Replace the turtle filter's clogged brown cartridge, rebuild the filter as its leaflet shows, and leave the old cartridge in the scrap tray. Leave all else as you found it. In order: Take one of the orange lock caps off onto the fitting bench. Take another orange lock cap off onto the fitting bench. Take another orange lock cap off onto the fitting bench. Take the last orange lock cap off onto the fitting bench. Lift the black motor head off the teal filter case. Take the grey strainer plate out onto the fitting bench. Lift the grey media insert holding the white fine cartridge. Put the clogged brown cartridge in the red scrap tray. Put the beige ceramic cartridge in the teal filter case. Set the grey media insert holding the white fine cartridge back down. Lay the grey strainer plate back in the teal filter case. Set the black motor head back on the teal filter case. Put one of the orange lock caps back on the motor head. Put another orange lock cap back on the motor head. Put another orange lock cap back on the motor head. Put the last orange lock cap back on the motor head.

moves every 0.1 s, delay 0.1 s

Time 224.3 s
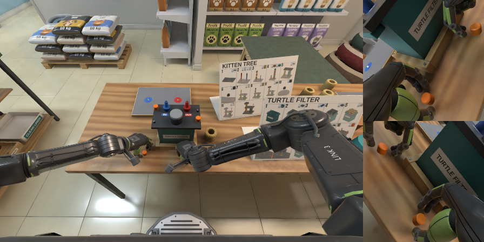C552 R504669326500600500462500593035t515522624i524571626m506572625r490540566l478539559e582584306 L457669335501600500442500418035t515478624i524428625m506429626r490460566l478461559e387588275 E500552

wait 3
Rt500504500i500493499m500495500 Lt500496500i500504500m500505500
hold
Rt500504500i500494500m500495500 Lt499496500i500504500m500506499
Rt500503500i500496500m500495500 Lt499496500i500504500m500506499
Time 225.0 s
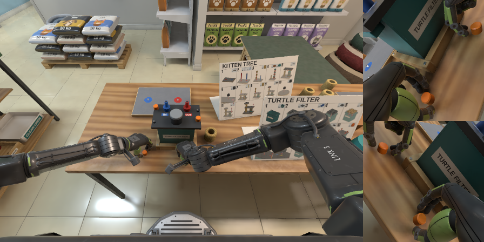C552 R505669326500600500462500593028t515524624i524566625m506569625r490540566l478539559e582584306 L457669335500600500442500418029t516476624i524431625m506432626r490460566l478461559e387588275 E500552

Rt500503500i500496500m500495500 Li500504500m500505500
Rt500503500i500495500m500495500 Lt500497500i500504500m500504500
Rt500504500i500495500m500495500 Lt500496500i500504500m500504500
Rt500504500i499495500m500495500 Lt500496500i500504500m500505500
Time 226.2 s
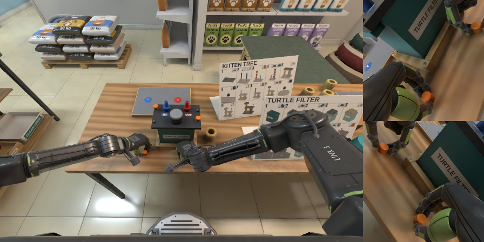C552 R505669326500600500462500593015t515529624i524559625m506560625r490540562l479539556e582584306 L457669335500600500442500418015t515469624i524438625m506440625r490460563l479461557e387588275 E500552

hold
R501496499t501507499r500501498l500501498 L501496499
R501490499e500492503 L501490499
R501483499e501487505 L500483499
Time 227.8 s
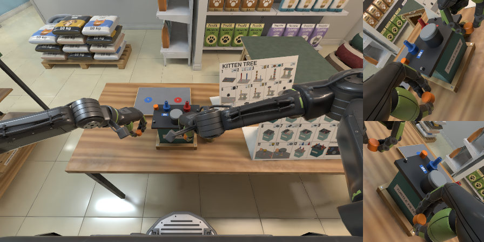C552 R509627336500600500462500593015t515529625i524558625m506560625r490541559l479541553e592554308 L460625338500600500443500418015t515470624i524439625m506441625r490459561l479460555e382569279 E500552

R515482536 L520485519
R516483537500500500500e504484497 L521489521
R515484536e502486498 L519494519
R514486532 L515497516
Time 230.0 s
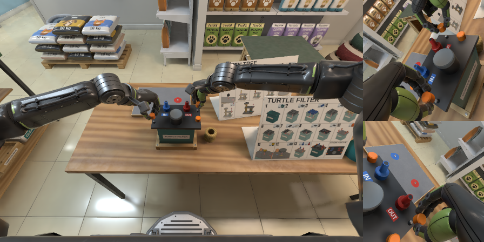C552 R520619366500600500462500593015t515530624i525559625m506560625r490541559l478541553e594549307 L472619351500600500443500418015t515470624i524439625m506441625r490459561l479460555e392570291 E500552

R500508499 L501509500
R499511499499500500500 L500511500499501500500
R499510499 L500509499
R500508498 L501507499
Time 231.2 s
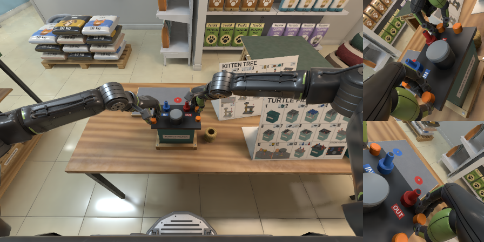C552 R520627366500600499462501593015t515530624i525559625m506560625r490541559l478541553e592553308 L472628351500600499442500419015t515470624i524439625m506441625r490459561l479460555e393574291 E500552

Rt502518495i498492498m499492497 Lt501487496i498506498m500506497l500500499
R501500499t503527490i497487496m499487494r500501499 Lt502480494i498509497m500509496r500500498l500500498
R501503499t503528489i497486495m500486494r500501498l500501499 L501502499t502480494i498510497m500509496r500499497e500498501
R501507499i497485494l500501498 L501506499l500499498
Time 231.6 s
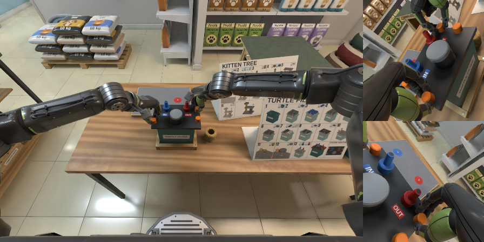C552 R520627366500600499462501593012t516532624i524558626m506560625r490542559l478541553e592553308 L472628351500600499442500419013t515468624i524439625m506442625r490458559l478460554e393573291 E500552

R500509499500501499500m499486493r500501498 L501508500r500499498l500499498
R500509499 L501509499500500500500t502479492i498510496m499509496r500499498
R501509499500500500500i497487495r500501499 L500509499t502476491i498511496m499510496
R501507499 Lt502473490i498512496m499511496l500500499
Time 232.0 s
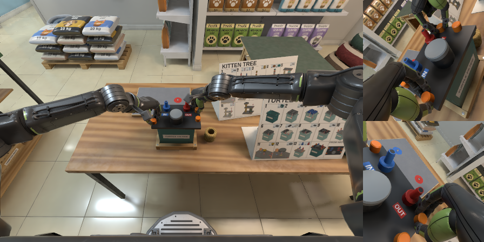C552 R520629367500600500463500593011t514532624i524556625m505559625r490543557l478542551e592555309 L472629352501600501442501419012t515469624i524441625m506442624r490457557l478459552e393574292 E500552

R501504499 L500504500t503472489i498512496m500511495
R501500500 L500500500
R501497500 L500497500
R501494499 L501495499
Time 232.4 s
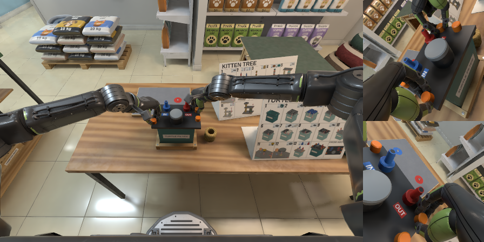C552 R520629367500600500463500593010t515532624i525556625m504559625r490543556l478542551e592555309 L472629352500600500442500419012t515469624i524441625m506443625r490457556l478459551e393574292 E500552

L501494499
hold
hold
R501495499
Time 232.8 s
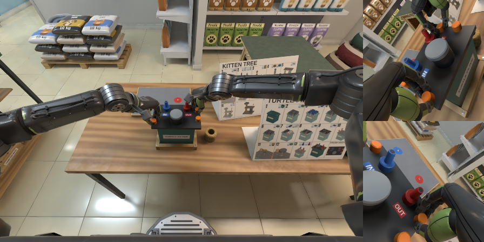C552 R520629366500600499463501593011t515532624i525557625m504559625r490543556l478542551e592554307 L472628351500600499442500419012t516468624i524440625m506443625r490457556l478459551e393573290 E500552

R501498498 L501498498
hold
hold
hold
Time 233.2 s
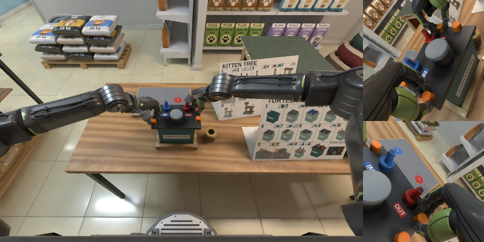C552 R520629366500600500463500593011t515532624i524557626m505559625r490543556l478542551e593554307 L472629351500600500442500419012t515468624i524440625m506442625r490457556l478459551e393573290 E500552

Rt502523492i496489496m501488495 Lt501476491i498511496m499510495
Rt501510497i498495498m501495498 Lt500490497i499505498m500504498
Rt500499500i500501500m500501500 Lt500501500i500499500m500499500
Rt500497500i501502500m499502500 Lt500503500i500497500m500497500
Rt500496500i501504500m499504500 Lt500504500i500495500m500495500
Rt500489500i501514500m500512500r500498503l500499501 Lt500510500i500488500m500486500r500502503l501501503
Rt500491500i499515499m501511499r500499504l501497503 Li499491500r500503504
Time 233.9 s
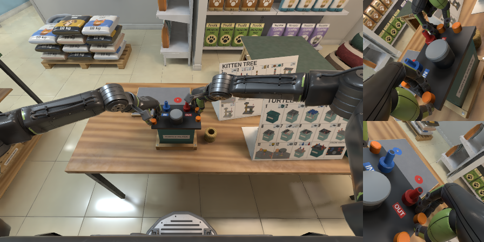C552 R520628366500600500463500593019t515528624i526561626m504563625r490543556l478542551e592554307 L472628351500600500442500419021t515472624i524436625m506438625r490457556l478459551e393573290 E500552

Rt500495501i498509500m502507500r500498506l501498505 Lt500505500m500492500r500502507l501502506
Rr500499503l500499503
Rt500501500i499499500r500500502l500500502 Lt500499500r500500504l500500503
Rr500500502l500500502 Lr500500502l500500502
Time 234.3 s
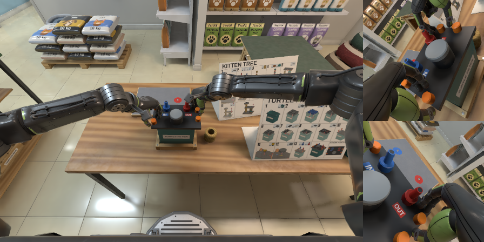C552 R520628366500600499463501593036t515521625i524573626m506572625r490541562l478539556e592554307 L472628351500600500442500419037t515479624i523428625m506428626r490460563l479461557e393573291 E500552

Lr500500502l500500502
Rr500500502 Lr500500502
Rr500500502l501500502
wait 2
R500492499r500499501l500500501 L500492499
R500482500 L500484500
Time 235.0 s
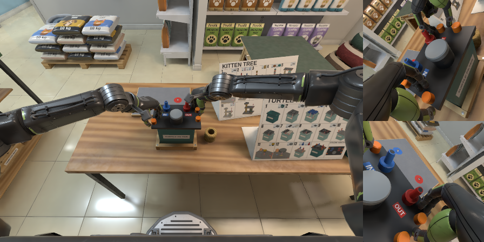C552 R520628366500600499463501593035t515522624i524572625m506572625r490541565l479539559e592554308 L472628351500600500442500419036t515479624i523428625m506428626r490460566l478461559e393573291 E500552

R503470499 L499473500
R506463496 L497467499
R517464489e518478488 L486465499501498500500
R531470482500499500500 L472469499500496501500
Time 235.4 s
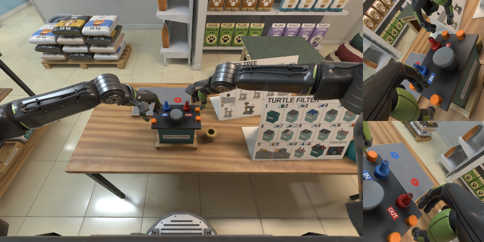C552 R522615365500600500463500593035t515522624i524572625m506572625r490540566l479539560e597546304 L471617351501600500442500418036t515479624i523428625m506428626r490460566l478461559e390567290 E500552

R540478477500498500500 L461475498500494501500
R542483475 L457481499500492500500
R541487476500499500500 L458486499500492500500
R539489478500499500500 L461489499500493500500
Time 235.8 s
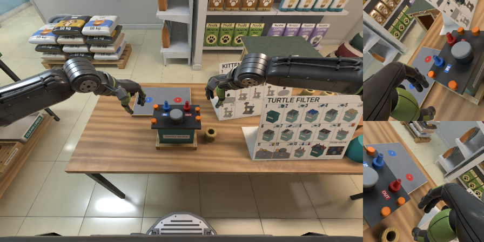C552 R538607356500600500461500592035t515522624i524572625m506572625r490540566l479539560e614543291 L454607351500600500451501413036t515479624i523428625m506428626r490460566l478461559e381563280 E500552

R531492483499499500500 L469491500500495501500e489491484
R521495488499499500500 L479494500500497501500
R511497494 L489496500500498500500
hold
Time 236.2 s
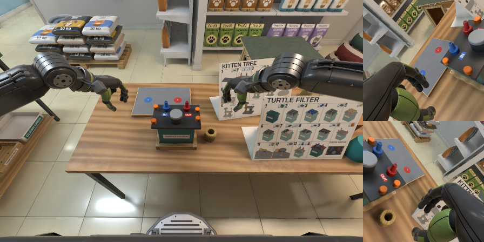C552 R549604350500600500460500592035t515522624i524572625m506572625r490540566l479539560e621544283 L442604351500600501456500410036t515479624i523428625m506428626r490460566l478461559e378560275 E500552

R500499499
hold
hold
hold
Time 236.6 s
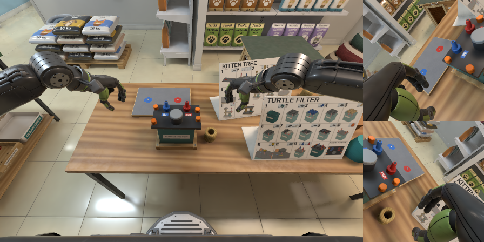C552 R550604349500600500460500592035t515522624i524572625m506572625r490540566l479539560e621544282 L441604351500600500457500410036t515479624i523428625m506428626r490460566l478461559e378560274 E500552

hold
R500499498 L500499498
hold
hold
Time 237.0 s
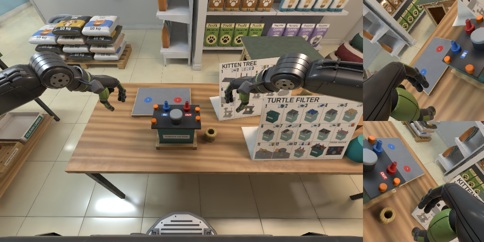C552 R550604349500600500460500592035t515522624i524572625m506572625r490540566l479539560e621544282 L441604351500600500457500410036t515479624i523428625m506428626r490460566l478461559e378560274 E500552

hold
hold
hold
hold
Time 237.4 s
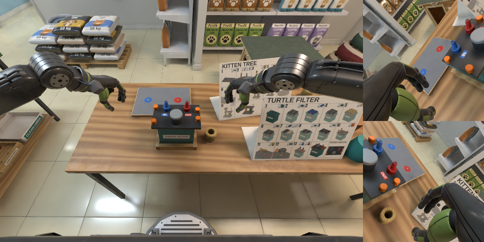C552 R550604349500600500460500592035t515522624i524572625m506572625r490540566l479539560e621544282 L441604351500600500457500410036t515479624i523428625m506428626r490460566l478461559e378560274 E500552

done
